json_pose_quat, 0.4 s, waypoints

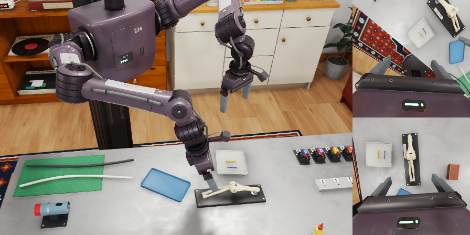R 645 -93 131, 21 29 -93, 80 -60 0, 110. L 537 138 232, 0 -1 -100, -1 -100 1, 110. Camera 1060 -629 927, -56 52 -65, 68 73 0
{"right": {"position": [0.645, -0.093, 0.131], "rotation": [0.082, -0.881, -0.438, -0.162], "gripper": 0.110}, "left": {"position": [0.537, 0.138, 0.232], "rotation": [0.006, 1.000, -0.006, 0.001], "gripper": 0.110}}

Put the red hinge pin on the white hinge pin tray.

{"right": {"position": [0.648, -0.085, 0.100], "gripper": 0.070}, "left": {"position": [0.569, 0.100, 0.181], "rotation": [0.082, 0.993, -0.083, 0.014], "gripper": 0.049}}
